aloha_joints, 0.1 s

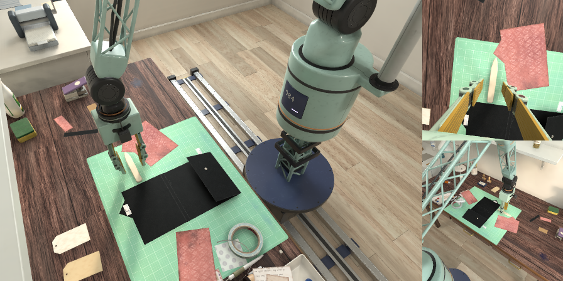R joints 5 53 105 0 22 85, 790 -62 40, 0 0 -100, -100 -1 0, 59. Torso joints 159. Camera 852 586 839, -33 -57 -75, -87 50 0
[0.082, 0.917, 1.839, 0.003, 0.381, 1.480, 0.33, 0.159]

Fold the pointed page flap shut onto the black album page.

[0.030, 0.901, 1.842, 0.000, 0.400, 1.534, 0.52, 0.159]
